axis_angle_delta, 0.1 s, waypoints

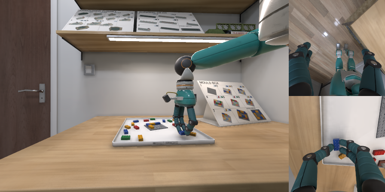R 300 -424 37, 1 -1 -100, 83 -55 1, 12, tips 0 -15 145, 12 13 147, -12 13 147. L 470 156 219, 0 0 -100, 0 -100 0, 126, tips 0 75 145, 12 -74 147, -12 -74 147. Base. Head -46 0. Camera 158 -65 161, 70 -72 0, -72 -70 0

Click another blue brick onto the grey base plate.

right position: 1.9 -0.7 0.6; rotation: 0.00 0.00 -1.00 10.0; gripper: 0.0; thumb: 0.0 0.7 -0.3; index: 0.0 -0.5 -0.2; middle: 0.0 -0.5 -0.2
left position: 0.0 0.0 0.1
base: 0.0 0.0 0.0
head: 0.1 0.0
